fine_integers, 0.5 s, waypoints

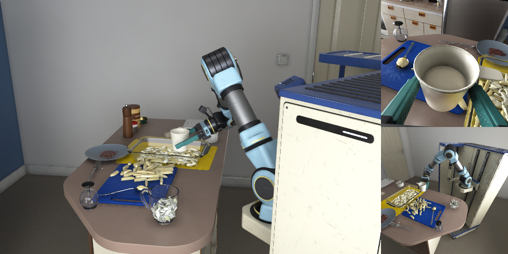R 150 -658 1093, 79 -43 -43, -47 -88 1, 70. Camera 968 529 1618, -57 -76 -30, -80 60 0
14956,-65825,109331,23756,-5924,15001,7008

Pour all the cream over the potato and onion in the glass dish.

6253,-75888,107902,21678,-7406,12929,6805
